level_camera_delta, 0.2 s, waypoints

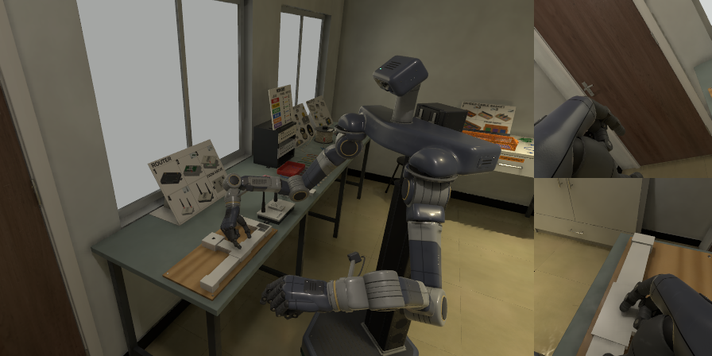R -71 717 985, 49 85 -19, -50 9 -86, 36, tips 15 11 124, 18 80 125, 6 44 74, -10 41 66, -22 39 60. L 37 552 513, -51 84 16, 84 53 -9, 32, tips 15 -14 125, 15 -79 125, 6 -43 74, -10 -40 66, -21 -39 60. Base. Camera 1530, 1 41 91, 100 -3 0

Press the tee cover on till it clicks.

R503517501504499498501t500500500i497503501m500500500r500500500l500500500 L498500500500500500501t500500500i500500500m500500500r500500500l500500500 B500500500
